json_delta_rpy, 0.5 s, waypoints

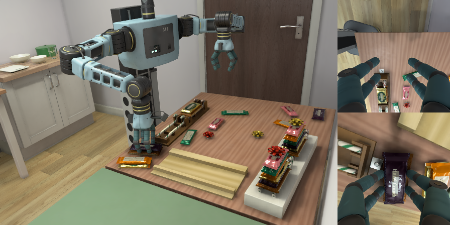R 466 -413 23, 2 -2 -100, 60 -80 3, 40, tips 19 -25 131, 19 31 131, -19 30 131, -19 -26 131. L 403 140 170, 0 0 -100, 97 24 0, 53, tips 18 34 131, 19 -35 131, -19 -35 131, -19 34 131. Base. Camera 1193 -928 544, -69 60 -41, 68 72 -8

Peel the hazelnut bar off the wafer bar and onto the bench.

{"right": {"position": {"x": -0.6, "y": 0.3, "z": 13.9}, "rotation": {"roll": 0.3, "pitch": 0.3, "yaw": 0.1}, "grip": 0.21, "thumb": {"thumb_x": 0.0, "thumb_y": 7.4, "thumb_z": -2.6}, "index": {"index_x": 0.0, "index_y": -15.7, "index_z": -3.8}, "middle": {"middle_x": 0.0, "middle_y": -15.4, "middle_z": -3.7}, "ring": {"ring_x": 0.0, "ring_y": 13.0, "ring_z": -4.0}}, "left": {"position": {"x": 0.1, "y": -0.3, "z": 0.1}, "grip": 0.48, "thumb": {"thumb_x": 0.0, "thumb_y": -0.2, "thumb_z": 0.0}, "index": {"index_x": 0.0, "index_y": -0.2, "index_z": 0.0}, "middle": {"middle_x": 0.0, "middle_y": -0.7, "middle_z": 0.0}, "ring": {"ring_x": 0.0, "ring_y": 0.6, "ring_z": 0.0}}, "base": {"forward": 0.0, "left": -0.1, "turn_left": 0.0}}
